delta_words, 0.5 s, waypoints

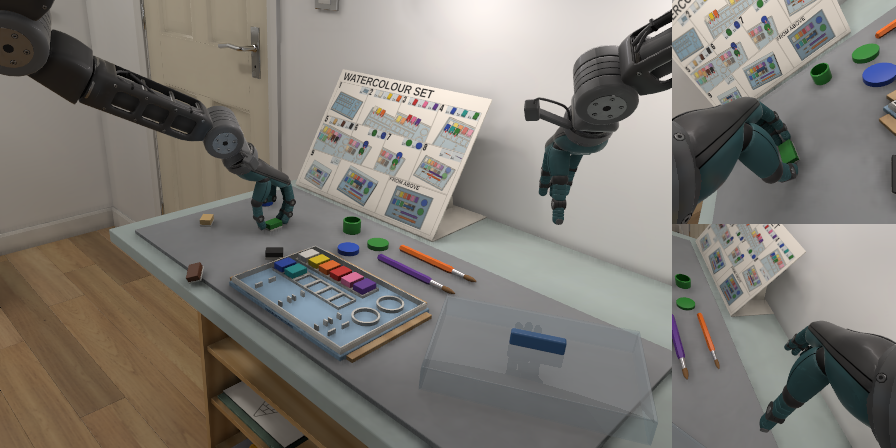R 338 328 840, 0 100 -1, 19 1 98, 96, tips 15 -12 123, 21 106 124, 4 106 125, -13 107 122. L -115 480 1093, -1 100 0, -69 -1 -72, 36, tips 15 -21 124, 24 -72 125, 6 -72 125, -10 -40 66. Base. Camera 507, 1 41 91, 100 -3 0

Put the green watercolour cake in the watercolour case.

L right 0 close 22t500494499i500506499m500506499r500501500 B500500500
